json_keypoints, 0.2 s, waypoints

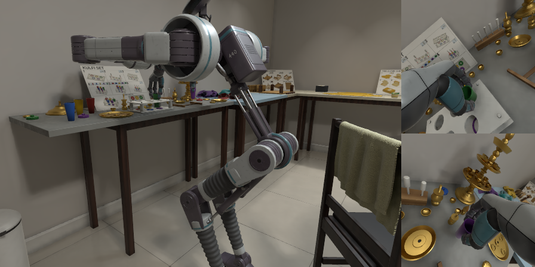R 696 -575 918, 0 0 -100, 64 -77 0, 32, tips 21 31 153, 34 84 154, 9 83 154. L 640 -147 906, 1 1 -100, -98 18 -1, 35, tips 21 -31 153, 34 -86 154, 8 -86 154. Base. Camera -550 932 1047, 60 -77 -24, -79 -61 0
{"right": {"points": [695.9, -575.3, 1038.5, 679.1, -554.9, 918.5, 712.3, -595.2, 918.4], "thumb": [21.0, 31.2, 152.7], "index": [33.8, 84.3, 154.5], "middle": [8.8, 83.3, 153.9]}, "left": {"points": [638.3, -149.2, 1026.1, 612.9, -142.7, 905.9, 666.7, -152.3, 906.4], "thumb": [21.1, -30.7, 152.9], "index": [33.7, -85.7, 154.3], "middle": [8.4, -85.8, 153.8]}, "base": [0.0, 0.0, 0.000]}

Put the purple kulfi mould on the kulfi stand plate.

{"right": {"points": [687.3, -538.4, 1071.5, 674.5, -524.4, 951.5, 699.6, -551.7, 951.4], "thumb": [24.0, 51.7, 147.7], "index": [31.9, 72.3, 152.0], "middle": [8.8, 75.3, 151.4]}, "left": {"points": [638.2, -149.0, 1025.4, 612.8, -142.4, 905.2, 666.5, -152.1, 905.7], "thumb": [21.2, -30.9, 152.2], "index": [33.5, -86.2, 154.2], "middle": [8.4, -86.5, 153.7]}, "base": [0.0, 0.1, 0.000]}
